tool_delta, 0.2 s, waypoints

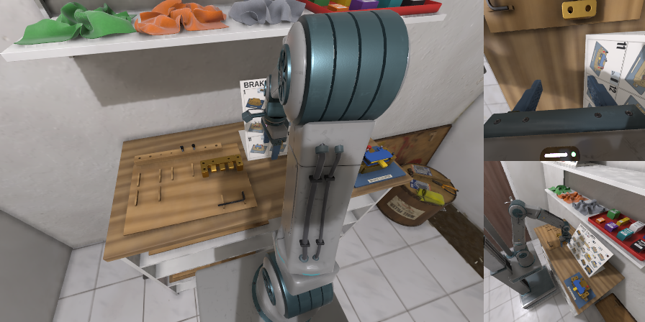R 100 497 500, 0 100 1, -24 0 97, 74. Base. Head -15 49. Camera 611, 0 75 66, 100 0 0

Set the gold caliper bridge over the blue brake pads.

R555512506500501500500 B500500500 E501500
